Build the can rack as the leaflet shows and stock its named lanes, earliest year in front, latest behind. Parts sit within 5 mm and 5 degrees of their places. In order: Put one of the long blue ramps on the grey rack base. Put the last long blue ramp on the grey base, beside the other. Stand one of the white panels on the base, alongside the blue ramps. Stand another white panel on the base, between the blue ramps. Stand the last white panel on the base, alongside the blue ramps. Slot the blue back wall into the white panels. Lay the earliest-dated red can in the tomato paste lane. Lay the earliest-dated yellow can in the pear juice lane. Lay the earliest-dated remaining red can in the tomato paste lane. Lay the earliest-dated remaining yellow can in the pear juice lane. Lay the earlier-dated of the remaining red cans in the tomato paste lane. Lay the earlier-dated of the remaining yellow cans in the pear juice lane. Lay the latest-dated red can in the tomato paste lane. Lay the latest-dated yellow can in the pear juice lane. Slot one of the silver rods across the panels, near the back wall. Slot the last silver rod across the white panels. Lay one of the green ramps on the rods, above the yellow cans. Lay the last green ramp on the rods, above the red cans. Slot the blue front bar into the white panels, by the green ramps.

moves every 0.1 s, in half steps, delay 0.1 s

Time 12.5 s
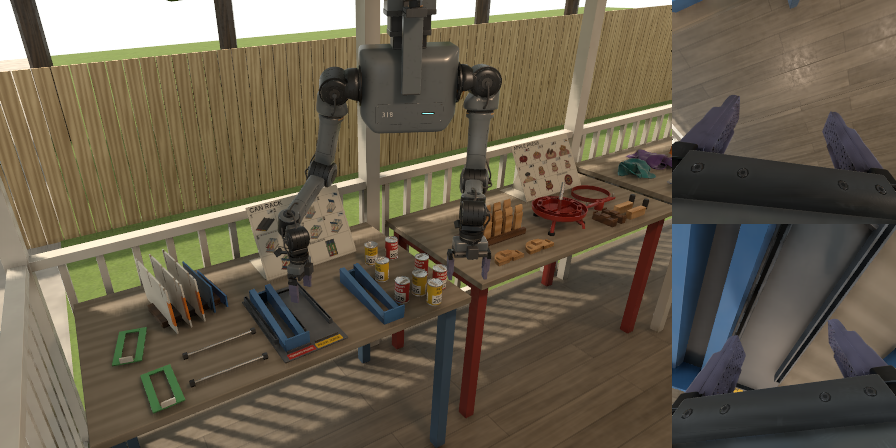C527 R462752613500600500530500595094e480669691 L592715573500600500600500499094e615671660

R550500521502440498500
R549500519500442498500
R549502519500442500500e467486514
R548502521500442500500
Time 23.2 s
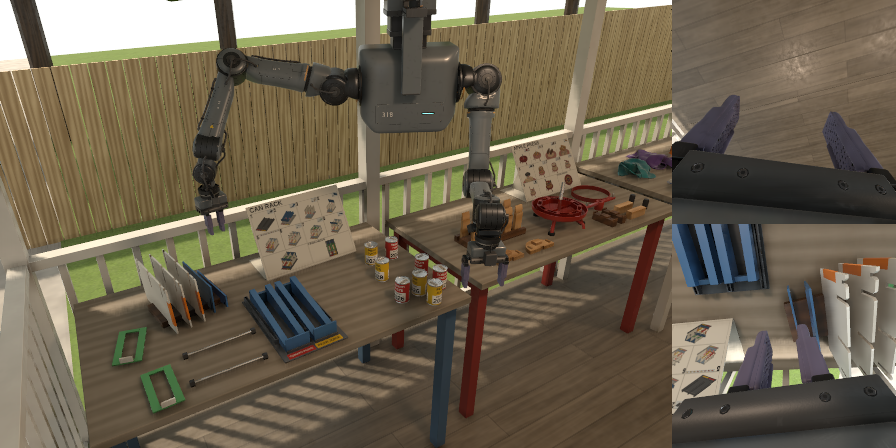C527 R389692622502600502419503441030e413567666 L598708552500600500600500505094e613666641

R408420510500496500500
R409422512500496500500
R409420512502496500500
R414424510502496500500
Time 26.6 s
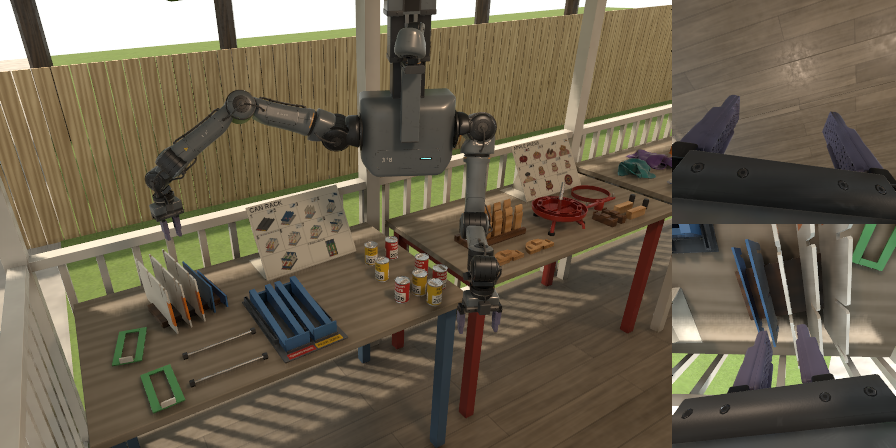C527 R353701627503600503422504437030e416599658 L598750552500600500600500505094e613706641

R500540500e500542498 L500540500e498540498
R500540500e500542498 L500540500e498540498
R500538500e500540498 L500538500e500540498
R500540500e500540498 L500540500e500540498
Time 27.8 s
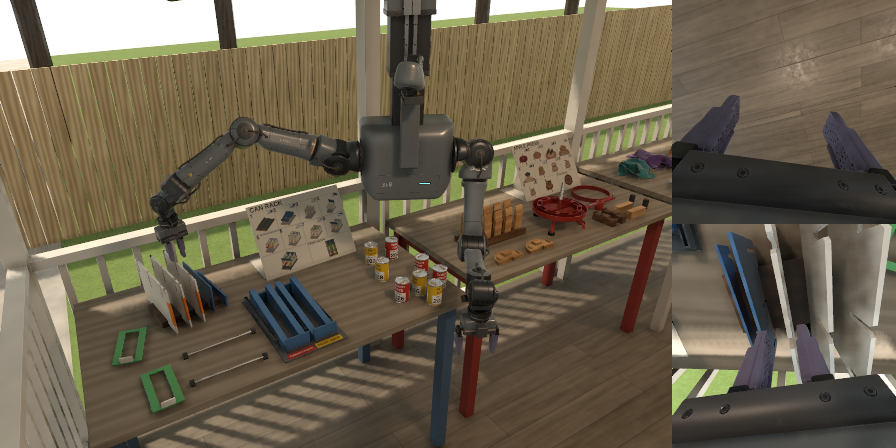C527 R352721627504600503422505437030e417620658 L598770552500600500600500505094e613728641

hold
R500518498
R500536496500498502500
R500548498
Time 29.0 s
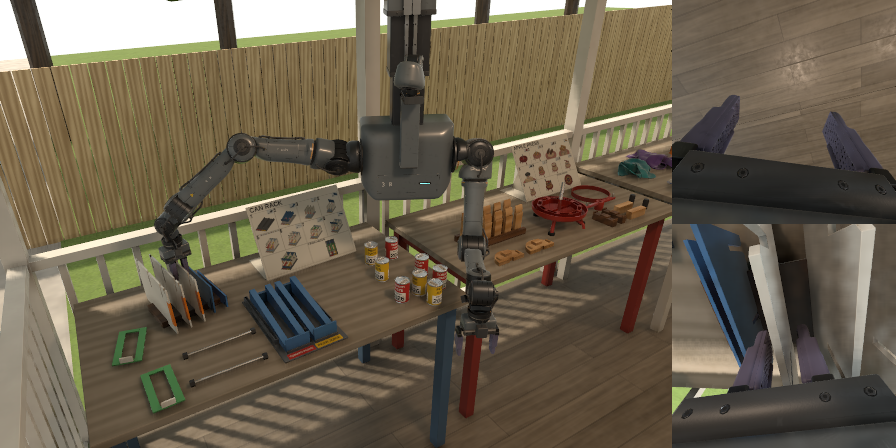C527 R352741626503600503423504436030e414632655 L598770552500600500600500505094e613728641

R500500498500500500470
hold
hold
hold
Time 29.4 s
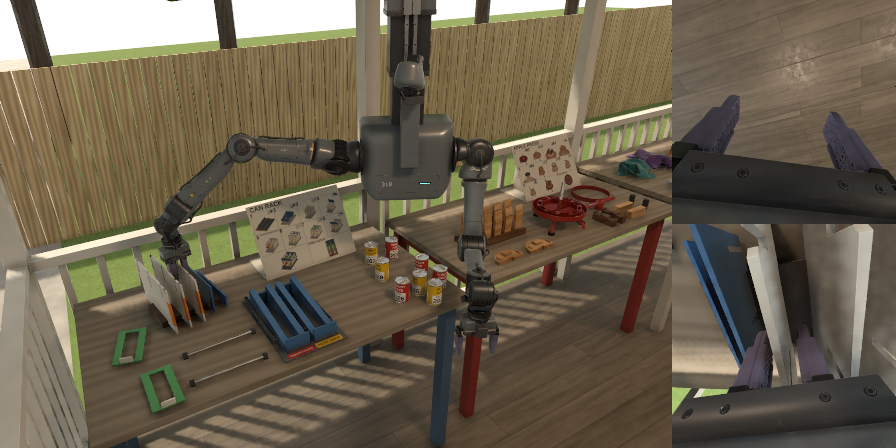C527 R352741626503600503423504436030e414633655 L598770552500600500600500505094e613728641

hold
R500502500
hold
hold
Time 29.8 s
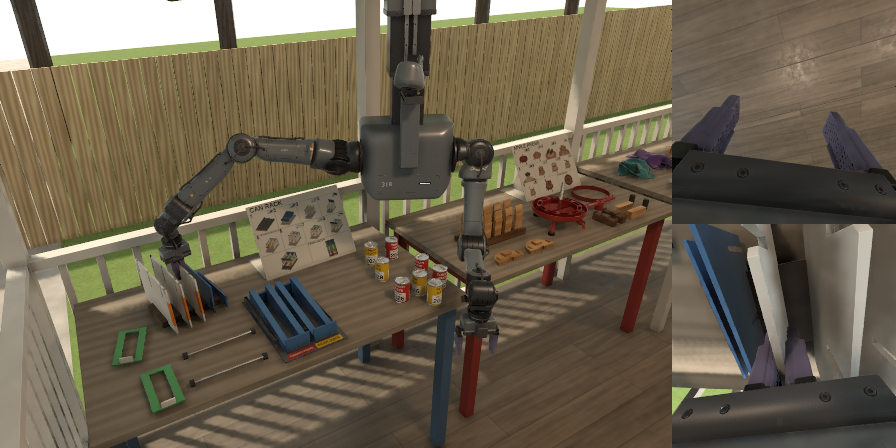C527 R352740626503600503423504436010e414633655 L598770552500600500600500505094e613728641

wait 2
R511502509
R521502519
R532502526
R538502531
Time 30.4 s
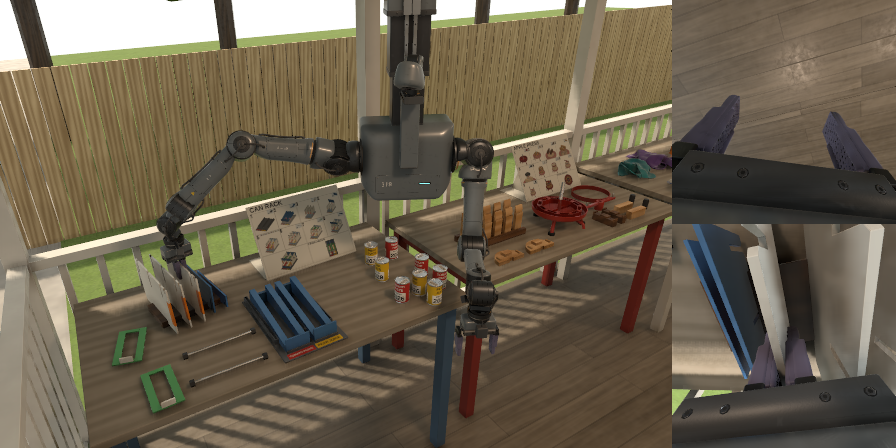C527 R353740627501600502423502436010e413630658 L598770552500600500600500505094e613728641

R536502530
R530502524
R517502515
R507502508
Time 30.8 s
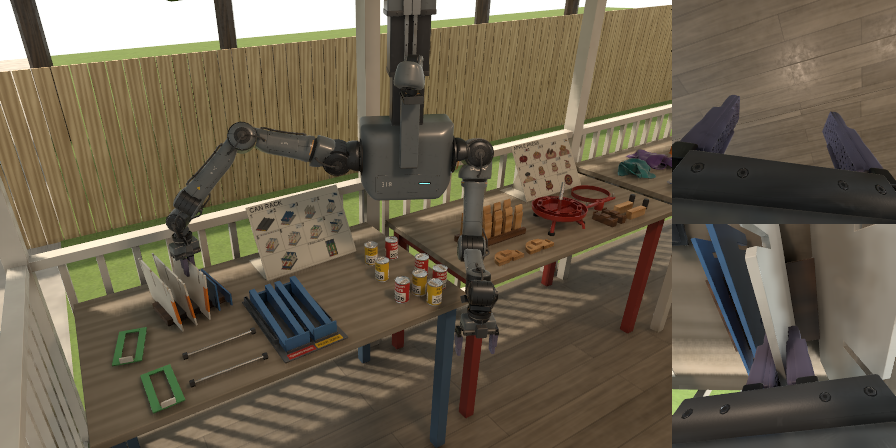C527 R359740631501600501423501436012e414625664 L598770552500600500600500505094e613728641

hold
hold
hold
R507488508 L491498487502496500500
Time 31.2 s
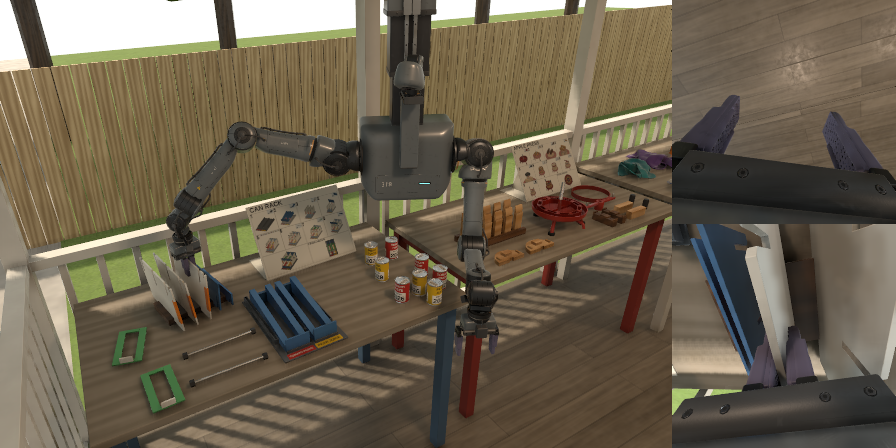C527 R359740632501600502423502436012e414625663 L598770552500600500600500505094e613728641

R507470508 L478494467502492500500
R506442504 L460486441500486500500
R508418501e519448507 L445484426498482500500
R508400499502502498500 L440484420498482500500
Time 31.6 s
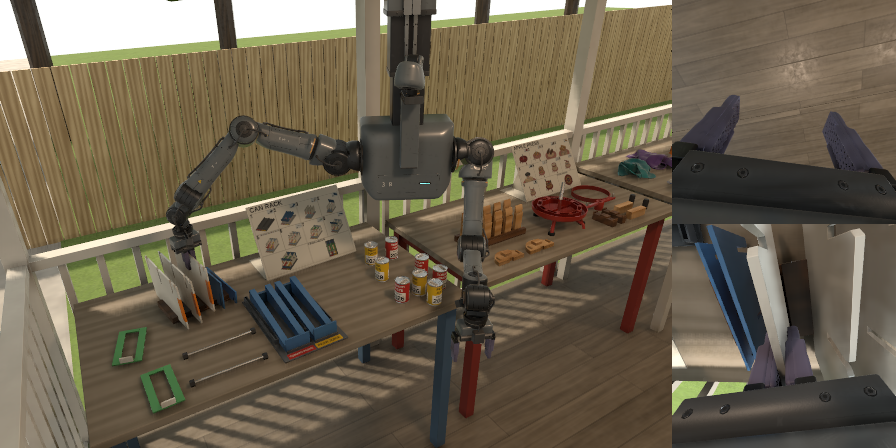C527 R361732633502600502423503436010e416620664 L592768543500600500599500513094e611724633

R516388497500504500500 L445486424500484500500
R540396495500510500500 L458488443500488500500
R568416491498514500500 L473492464498492500500
R592456492498518500500 L489498485
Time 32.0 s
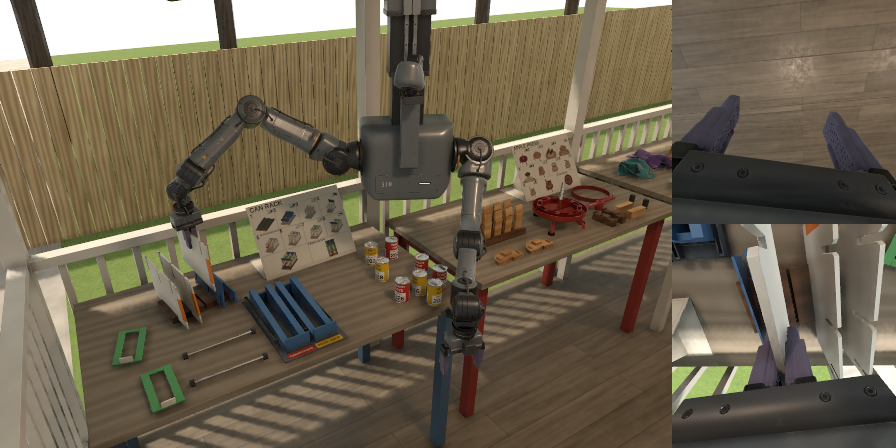C527 R367710631502600502420503441010e423605669 L581766528500600501597500523094e603712617

R605492489498522500500 L496500496500498500500
R599514487496520498500
R581522488496516498500
R556520494498510500500 L500500500
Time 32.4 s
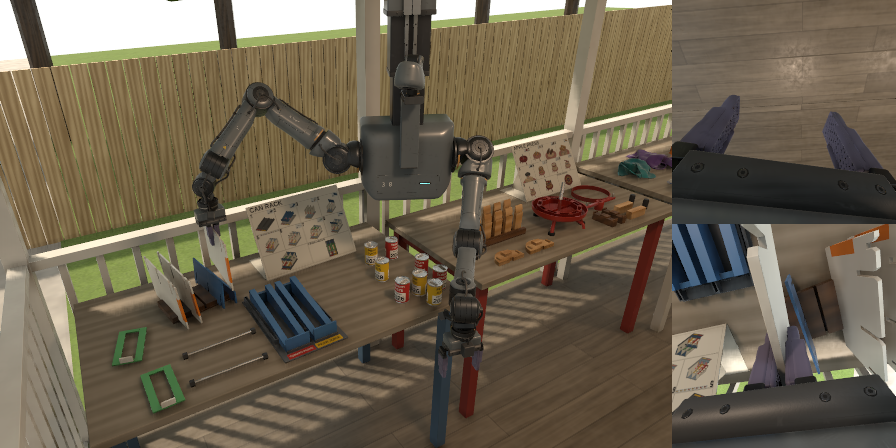C527 R389709629502600499412502453010e428597679 L580765527500600500597500525094e602709614

R534516496498506500500
R516508497
hold
hold
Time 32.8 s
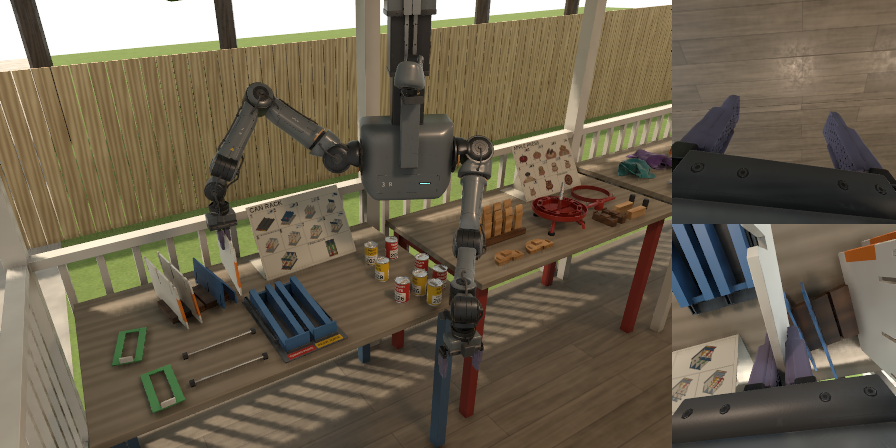C527 R396713628502600498410501457010e428598682 L580765527500600500597500525094e602709614

hold
hold
B498503503
B491511511
B481522523
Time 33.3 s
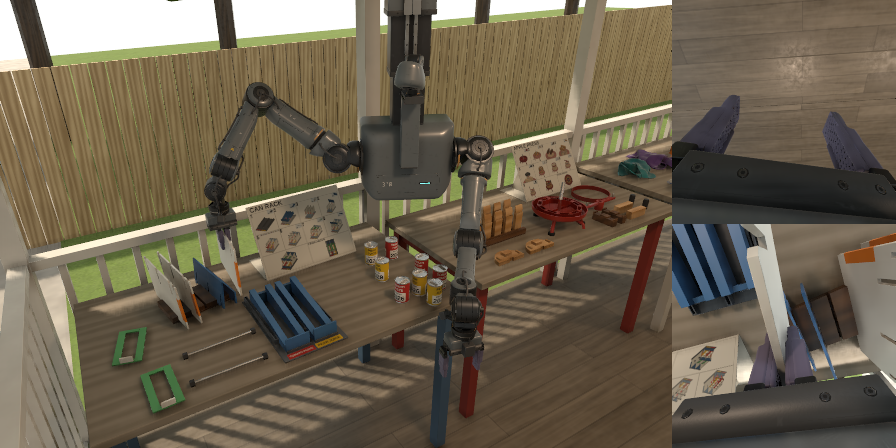C527 R396712627502600498410501456010e428598682 L581765527500600500597500526094e603709615

B472533534
B466540542
B463543546
B463542546
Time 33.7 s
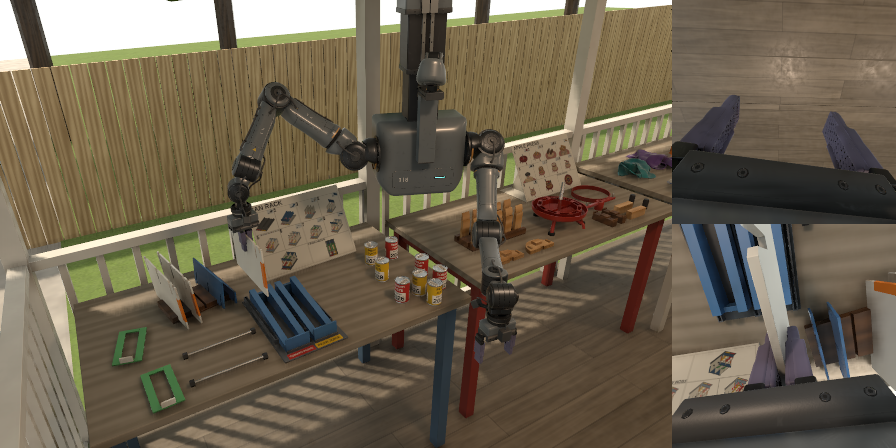C527 R419713623503600498416501446010e442598681 L614765545500600500593499536094e622709631

B466539542
B472533535
B481524525
B492513514
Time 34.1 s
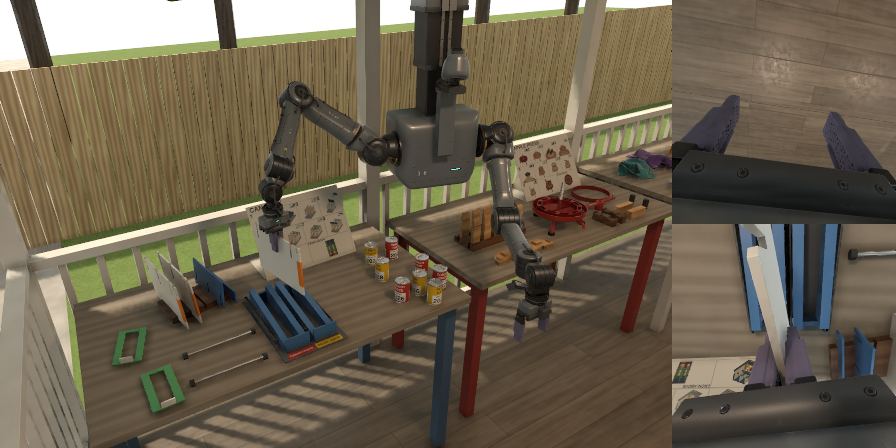C527 R444713622503600499423501437010e461598681 L647766568500600501588500547094e645710655

hold
hold
hold
hold
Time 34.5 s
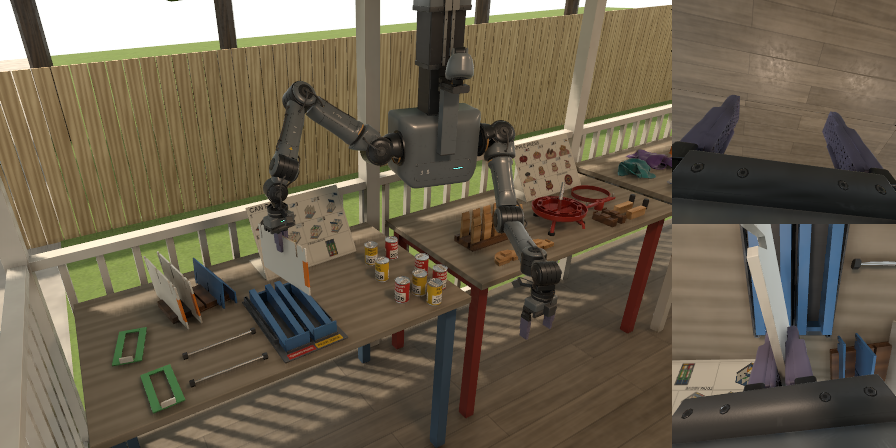C527 R446712620502600498424501436010e464598681 L650765569500600500588500548094e650709659

hold
hold
hold
hold
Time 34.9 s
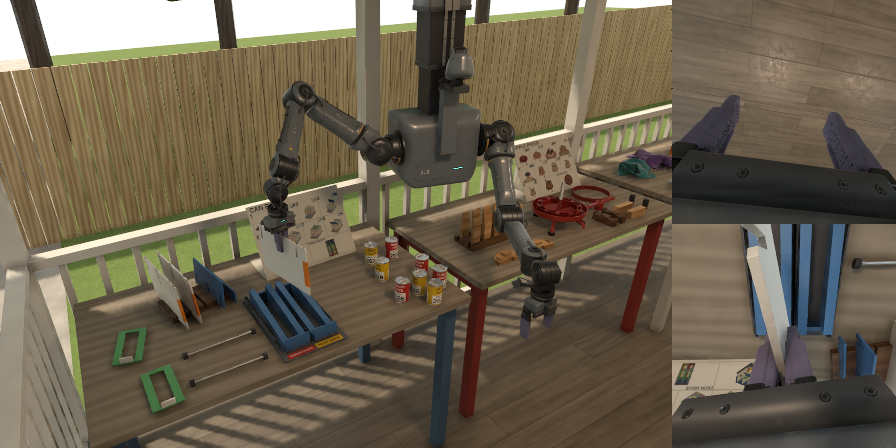C527 R446713621503600499424501436010e464598681 L650765569500600500588500548094e649709659

hold
hold
R514502503500504500500
R532506506498508500500
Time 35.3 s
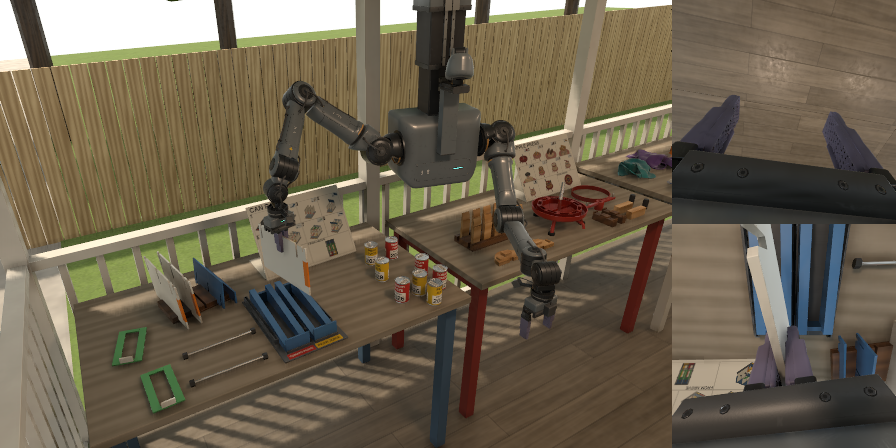C527 R446713621503600499423501436010e464598681 L650766569500600500588500548094e650709659

R557510508498512500500
R573516511498514498500
R579526513498516498500
R575536513498516498500
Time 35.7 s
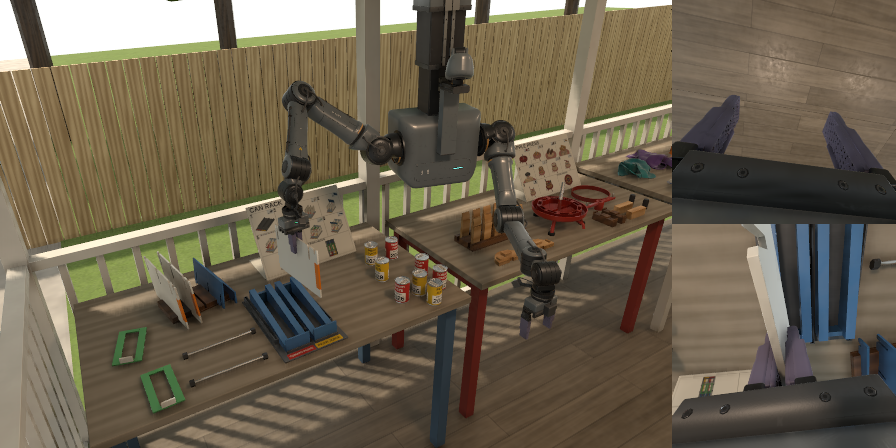C527 R460716623503600497417500444010e463598684 L650766569500600500588500548094e650709659

R549554509498510498500
R522568502
R506558502500502500500
R500540500
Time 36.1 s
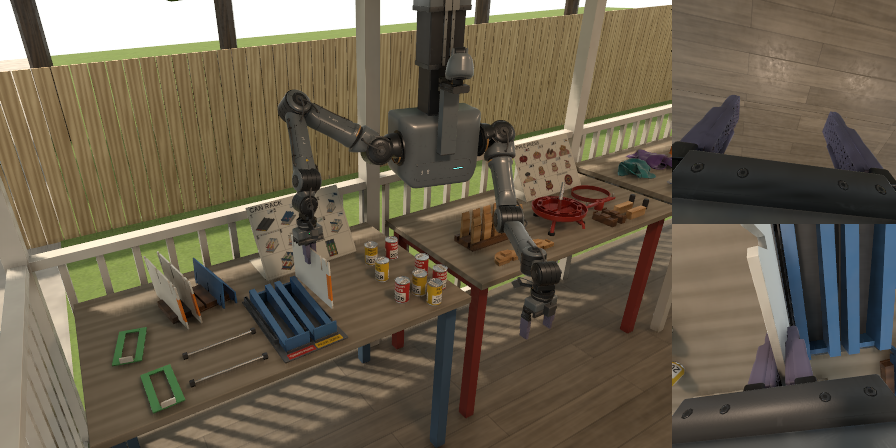C527 R469729624503600495414500449010e459605681 L650766569500600500588500548094e650709659

R498518500500500500500
R500504500
hold
hold
R498496500500500504500
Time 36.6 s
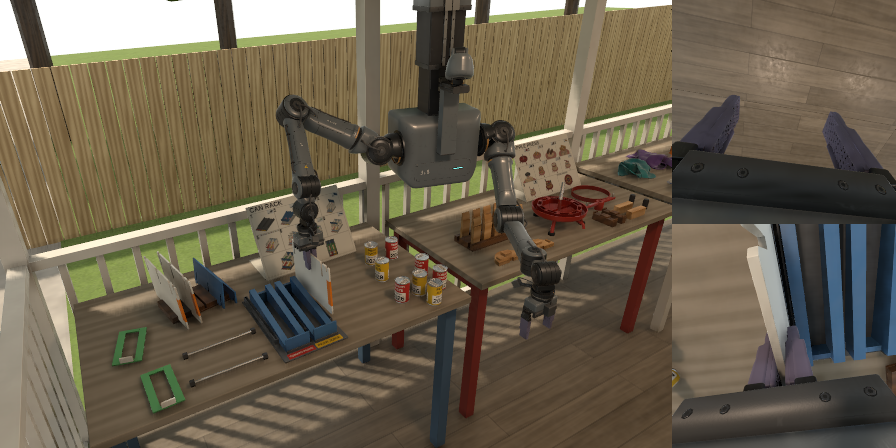C527 R469733624503600495414500450010e457609678 L650766569500600500588500548094e650709659

R496496500497500508500
R496498500497500508500
R498502500
R500504500500500502500
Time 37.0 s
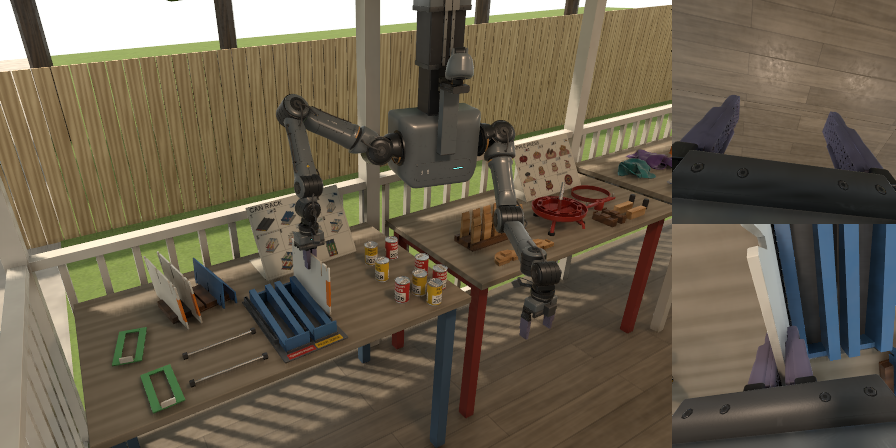C527 R468733624498600494414495450010e458608678 L650766569500600500588500548094e650709659

R500504498
R502504500
R504504504
R504504504500500498500
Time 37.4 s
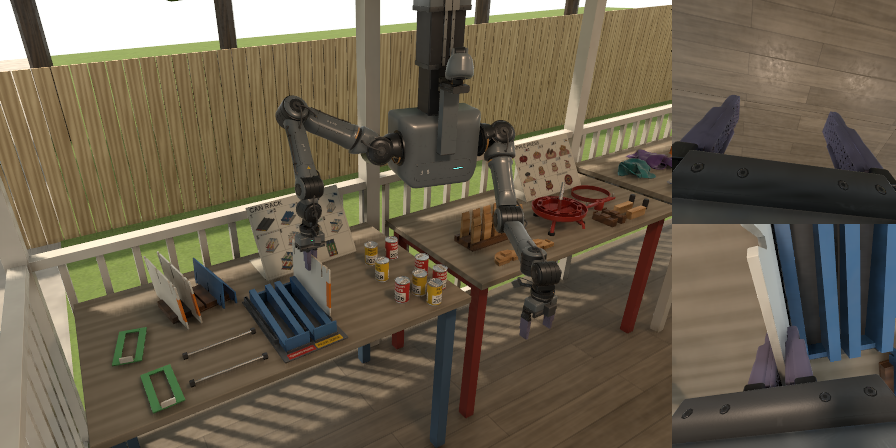C527 R469734624497600494414494450010e457609677 L650765569500600500588500548094e650709659

R498502500502500496500
R494502496504502494500
R492502495504502494500
R492502499502500494500
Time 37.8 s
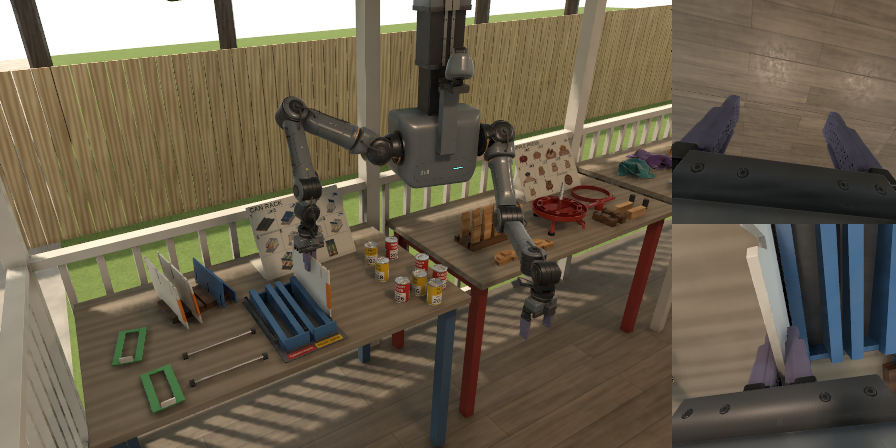C527 R468735624500600496413498450010e457610677 L650766569500600500588500548094e650709659

R494502502
R494502504502500500500
R498504500504500502500
R502504496504500504500
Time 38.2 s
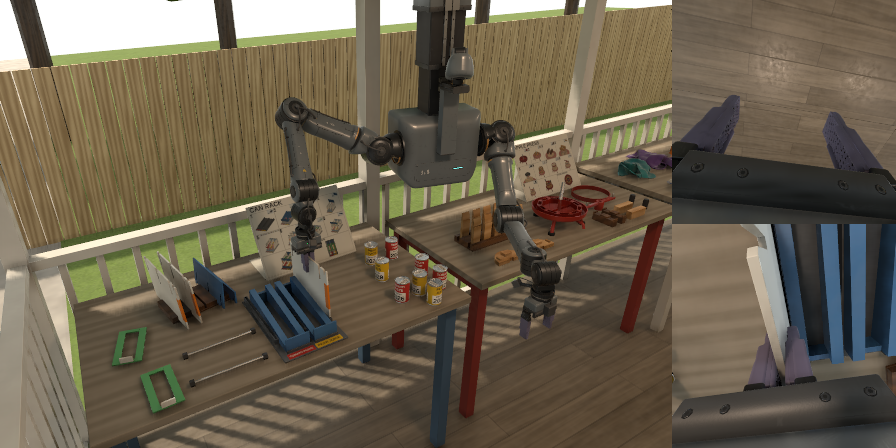C527 R467736624502600497413500450010e457610677 L650766569500600500588500548094e650709659

R504506496506500504500
R502506496
R500508498502500502500
R500510500
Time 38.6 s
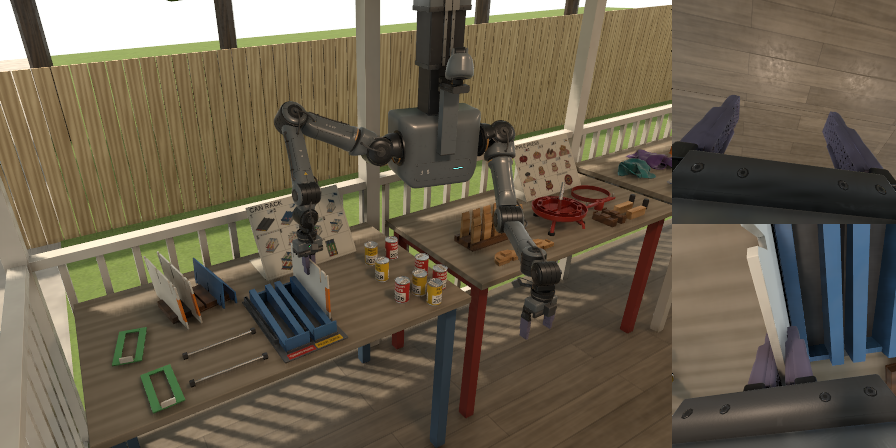C527 R467738623500600500413500450010e456613674 L650765569500600500588500548094e650709659

R500510500
R500508498
R500506498500500500518
hold
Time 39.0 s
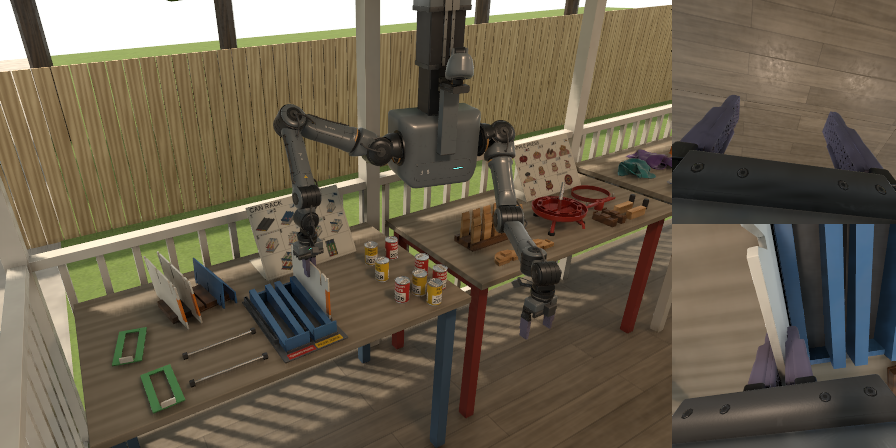C527 R468740623500600501413500450010e455615672 L650766569500600500588500548094e650709659

R500500500
hold
hold
hold
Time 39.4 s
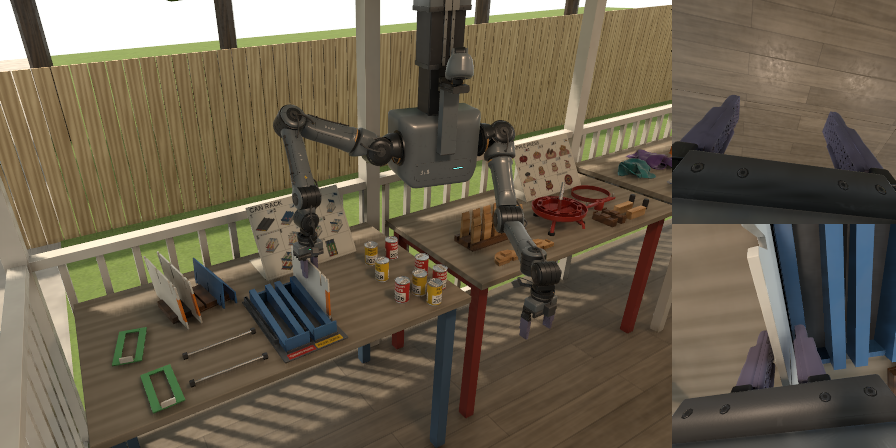C527 R468740623500600500413500450028e455616672 L650765569500600500588500548094e650709659

hold
hold
R500486500 L506494494500504500500
R500470500 L513488485500510500500
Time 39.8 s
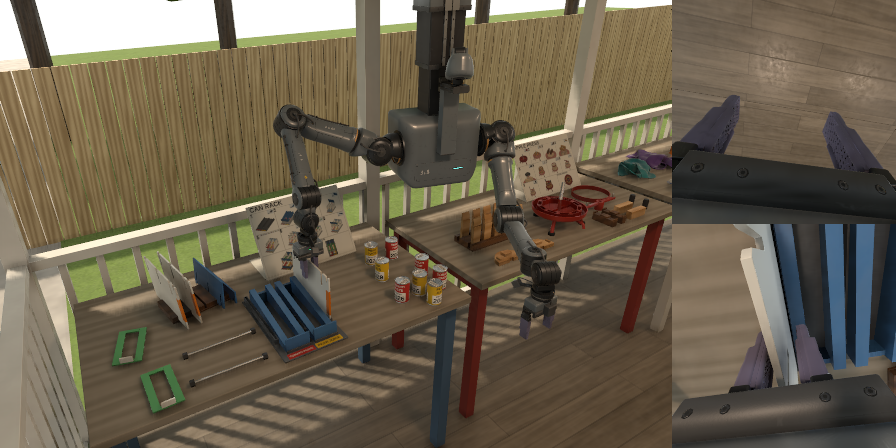C527 R468740623500600500413500450028e455616672 L650765569500600500588500548094e650709659

R500454498 L524478474500518500500
R498444498500500500530 L530474468500522500500
R487440493500496500500 L532472466500522500500
R473442486500494500500 L528474468498522500500
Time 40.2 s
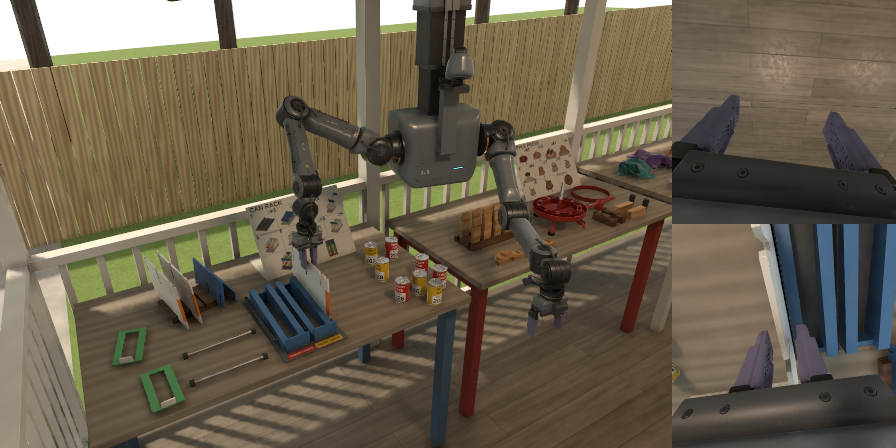C527 R467729623499600500414500450028e458609676 L656761563500600501594500535094e652704654

R448448472500488500500 L520480477498518500500
R425452461500482500500 L513486485500510500500
R413454456500480500500 L507494491500504500500
R407452452500480500500
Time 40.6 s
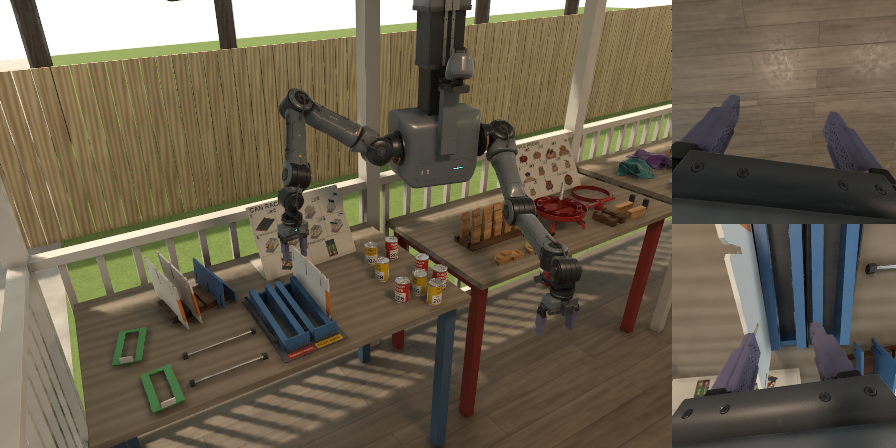C527 R454718616500600500420500441058e461603677 L660757558500600500597500525094e654697649

R407452452500480500500 L500500502
R409452452500480500500
R409452452500478500500
R411452454500478500500
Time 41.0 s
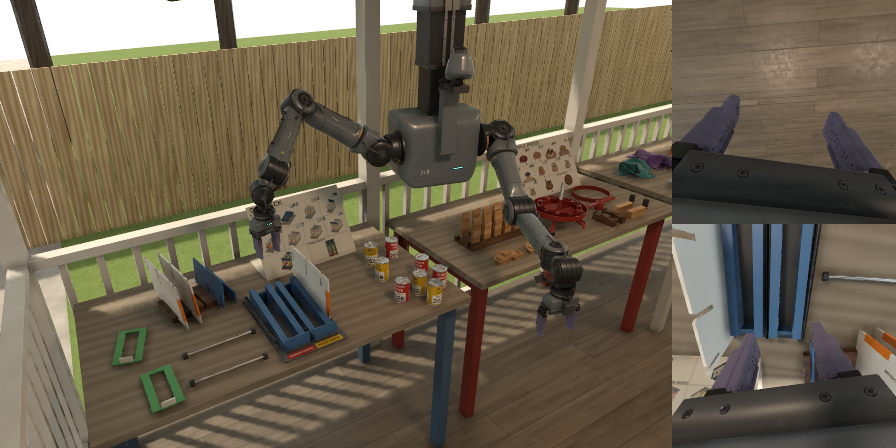C527 R433707606500600500430500429058e463602670 L660757558500600500597500524094e655696649

R419456457500482502500
R431464463500486502500
R450476473500488500500
R467484484500492500500
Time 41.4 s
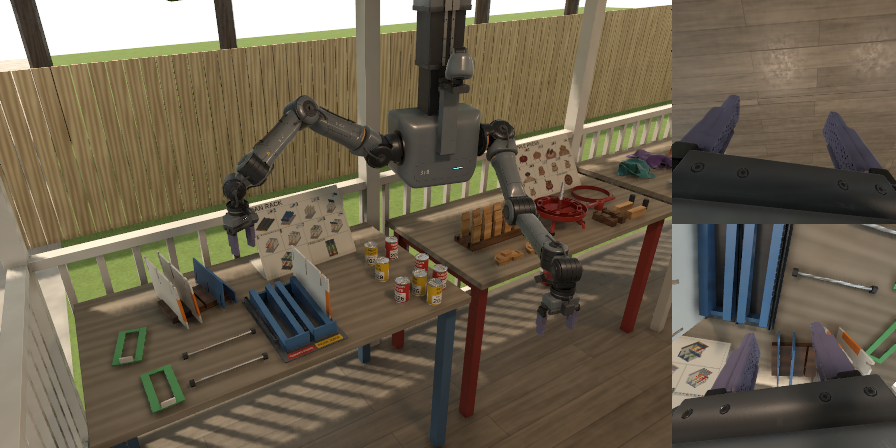C527 R417698597500600500440501420058e467604656 L660757558500600500597500525094e655697649

R483492493
hold
hold
B500499499
B503492493
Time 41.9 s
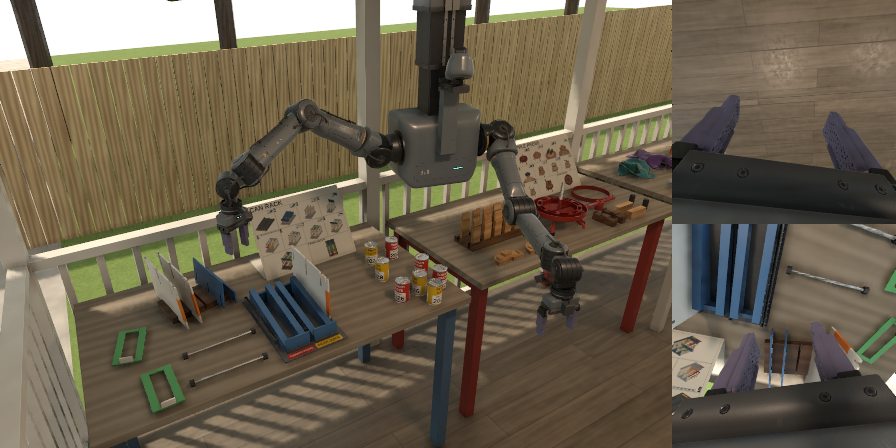C527 R414696595500600501442501418058e468606652 L660757558500600500597500525094e655697649

B508480481
B513466467
B516454457
B518448452
